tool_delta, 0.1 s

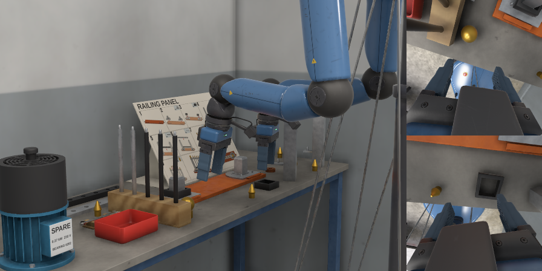R 190 395 1810, -4 100 2, 35 0 94, 80. L 15 359 1535, -16 98 9, 46 0 89, 73. Base. Camera 483, 0 17 99, 100 1 0

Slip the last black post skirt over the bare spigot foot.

R502524512498496527500 L500500500 B500500500
